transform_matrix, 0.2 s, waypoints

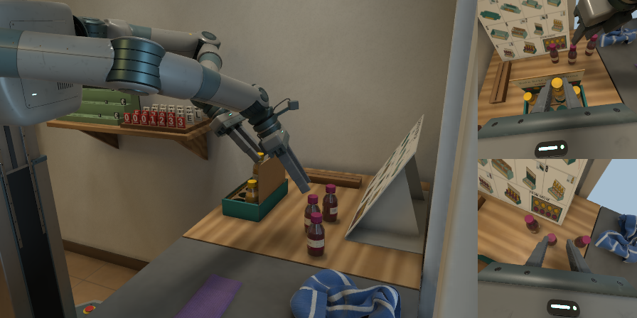R 768 151 153, 52 7 -85, 15 -99 1, 47. L 604 282 176, 71 -10 -69, -14 -99 0, 27. Base. Camera 941 -838 561, -32 89 -32, 94 33 -4
right matrix: 0.841 0.154 0.519 0.768 0.135 -0.988 0.074 0.151 0.524 0.007 -0.852 0.153; gripper: 0.047
left matrix: 0.685 -0.144 0.714 0.604 -0.102 -0.990 -0.102 0.282 0.721 -0.002 -0.693 0.176; gripper: 0.027
base: 0.000 0.000 0.000

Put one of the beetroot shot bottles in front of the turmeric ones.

right matrix: 0.831 0.194 0.521 0.782 0.167 -0.981 0.099 0.172 0.531 0.005 -0.848 0.154
left matrix: 0.684 -0.144 0.715 0.604 -0.102 -0.990 -0.103 0.282 0.722 -0.002 -0.692 0.177; gripper: 0.025
